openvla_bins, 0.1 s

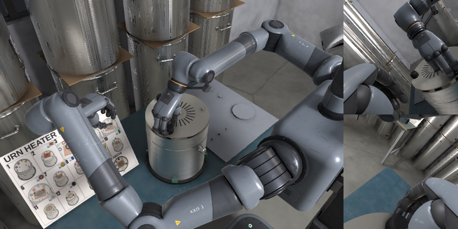R -12 45 957, 0 71 71, -67 53 -52, 24, tips 15 25 123, 25 66 124, 6 65 123, -13 41 59. L -197 16 861, 18 46 87, -49 81 -33, 20, tips 17 -29 123, 25 -65 125, 6 -65 124, -14 -66 121. Base. Camera 991, 0 -71 -70

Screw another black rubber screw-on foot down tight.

129 128 128 127 152 151 24 128 128 128 128 128 128 128 128 128 128 128 128 128 128 128 128 128 128 53 128 128 128 128 128 128 128 128 128 128 128 128 128 128 128
